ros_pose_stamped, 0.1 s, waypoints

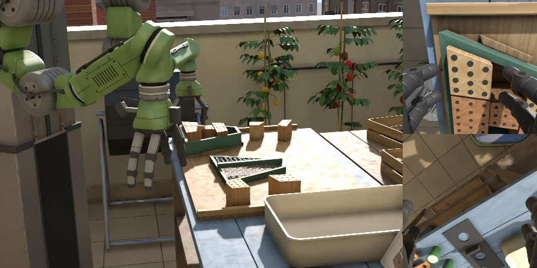R 396 -230 230, 0 0 -100, 0 100 0, 126, tips 18 -74 147, 18 74 147, -18 74 147, -18 -74 147. L 39 641 93, 1 0 -100, 86 51 1, 74, tips 18 46 147, 18 -44 147, -18 -44 147, -18 45 147. Base. Camera 950 -1197 613, -41 87 -27, 91 42 -3
right_pose: {position: {x: 0.3963, y: -0.2297, z: 0.2296}, orientation: {x: 0.000, y: -1.000, z: 0.001, w: 0.001}}
right_gripper: {position: 0.1261}
right_thumb: {thumb_x: 0.0184, thumb_y: -0.0738, thumb_z: 0.1467}
right_index: {index_x: 0.0184, index_y: 0.0736, index_z: 0.1467}
right_middle: {middle_x: -0.0184, middle_y: 0.0736, middle_z: 0.1467}
right_ring: {ring_x: -0.0184, ring_y: -0.0736, ring_z: 0.1467}
left_pose: {position: {x: 0.0393, y: 0.6412, z: 0.0928}, orientation: {x: 0.496, y: 0.868, z: 0.002, w: 0.003}}
left_gripper: {position: 0.0737}
left_thumb: {thumb_x: 0.0182, thumb_y: 0.0456, thumb_z: 0.1466}
left_index: {index_x: 0.0184, index_y: -0.0441, index_z: 0.1465}
left_middle: {middle_x: -0.0184, middle_y: -0.0438, middle_z: 0.1465}
left_ring: {ring_x: -0.0184, ring_y: 0.0454, ring_z: 0.1467}
base: {forward: 0.0000, left: 0.0000, turn_left: 0.000}

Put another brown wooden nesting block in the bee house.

right_pose: {position: {x: 0.3964, y: -0.2297, z: 0.2296}, orientation: {x: 0.000, y: -1.000, z: 0.000, w: 0.001}}
left_pose: {position: {x: 0.0431, y: 0.6404, z: 0.1081}, orientation: {x: 0.496, y: 0.869, z: -0.001, w: 0.005}}
left_gripper: {position: 0.0838}
left_thumb: {thumb_x: 0.0182, thumb_y: 0.0501, thumb_z: 0.1465}
left_index: {index_x: 0.0184, index_y: -0.0492, index_z: 0.1463}
left_middle: {middle_x: -0.0184, middle_y: -0.0492, middle_z: 0.1463}
left_ring: {ring_x: -0.0184, ring_y: 0.0506, ring_z: 0.1464}
base: {forward: 0.0003, left: 0.0000, turn_left: -0.001}
